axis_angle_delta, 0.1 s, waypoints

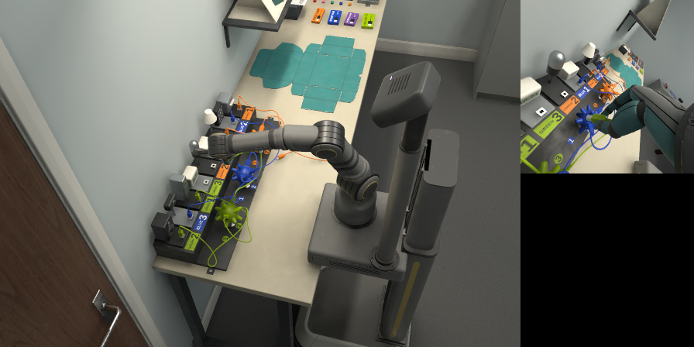R 480 -1 230, 9 0 -100, 0 -100 0, 2, tips 13 29 104, 13 50 105, 6 38 52. Base. Camera -10 1020 1491, 23 -60 -77, -96 -28 -7

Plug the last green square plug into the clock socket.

position: 0.0 0.0 0.0; rotation: 0.75 0.13 0.64 0.6; gripper: 0.0; thumb: 0.0 0.7 -0.2; index: 0.1 -0.7 -0.2; middle: 0.0 0.0 0.0
base: 0.1 0.0 0.0
